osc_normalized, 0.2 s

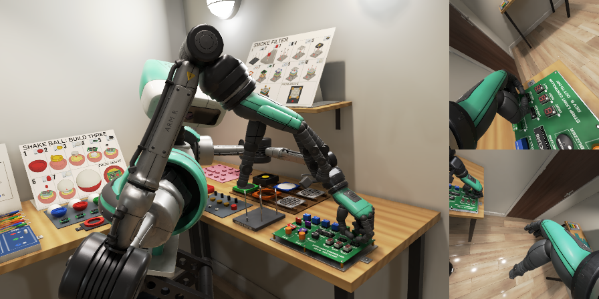R 299 -434 327, 0 -1 -100, 100 0 0, 96, tips 15 -12 123, 21 106 124, 4 106 125, -13 107 122, -28 104 102. L 553 -141 32, 1 -1 -100, -58 81 -1, 0, tips 18 -36 107, 18 -57 108, 6 -43 74, -10 -40 66, -22 -39 60. Base. Camera 190 -928 486, 5 98 -21, 99 -7 -9

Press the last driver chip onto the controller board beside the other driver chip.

[0.000, 0.000, 0.000, 0.000, 0.000, 0.000, -1.00, 0.000, 0.000, 0.000, 0.000, 0.000, 0.000, 0.000, 0.000, 0.000, 0.000, 0.000, 0.000, 0.000, 0.000, 0.000, -0.005, -0.002, -0.035, 0.000, 0.000, 0.000, 1.00, 0.000, -0.006, 0.005, 0.001, 0.004, 0.001, 0.000, 0.001, 0.005, 0.000, 0.000, 0.008, 0.005, 0.000, 0.000, 0.000, 0.000, 0.000]
